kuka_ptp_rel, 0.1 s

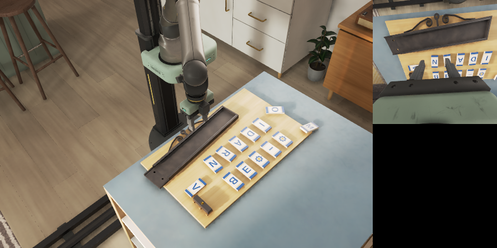R joints 20 31 -16 86 9 65 -38, 522 -292 184, 0 0 -100, 0 100 0, 52. Torso joints 510. Base. Camera 1140 -812 1091, -53 40 -75, 66 74 -7

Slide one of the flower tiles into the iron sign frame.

PTP_REL {A1 -1.31, A2 2.02, A3 0.40, A4 -1.69, A5 0.20, A6 -0.25, A7 2.07}
